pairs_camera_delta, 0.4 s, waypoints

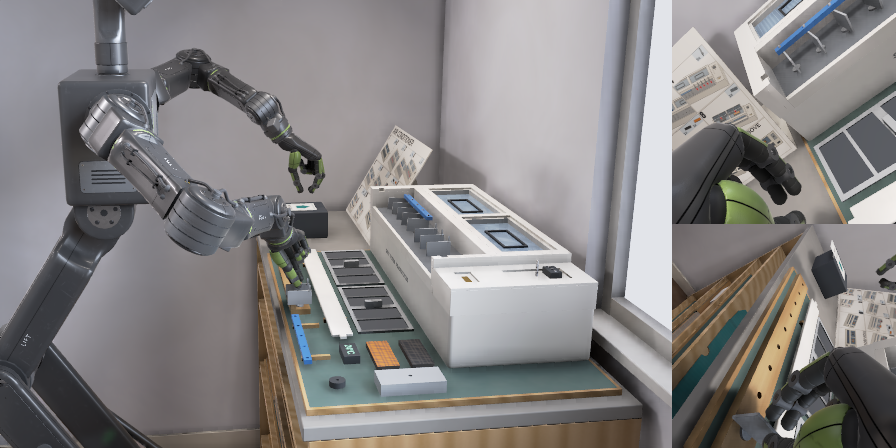R -84 116 1759, 39 85 36, -15 -33 93, 8, tips 15 35 125, 24 58 126, 6 59 125, -10 41 65, -21 39 59. L -74 -90 2083, 0 97 26, -99 4 -16, 11, tips 15 -34 124, 23 -60 125, 6 -60 125, -10 -40 66, -21 -40 59. Base. Camera 639, 1 -97 -26

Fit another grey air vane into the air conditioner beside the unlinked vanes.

R: position x=+0 y=+14 z=+4 rotation rx=+0.5 ry=-0.3 rz=+0.3 grip=-8 thumb thumb_x=+0 thumb_y=+7 thumb_z=+0 index index_x=+0 index_y=-7 index_z=+0 middle middle_x=+0 middle_y=-7 middle_z=+1 ring ring_x=+0 ring_y=+0 ring_z=+0 little little_x=+0 little_y=+0 little_z=+0 | L: position x=-1 y=+0 z=+0 rotation rx=+0.0 ry=+0.2 rz=+0.1 grip=-1 thumb thumb_x=+0 thumb_y=-1 thumb_z=+0 index index_x=+0 index_y=+1 index_z=+0 middle middle_x=+0 middle_y=+1 middle_z=+0 ring ring_x=+0 ring_y=+0 ring_z=+0 little little_x=+0 little_y=+0 little_z=+0 | base forward=+0 left=+0 turn_left=+0.0
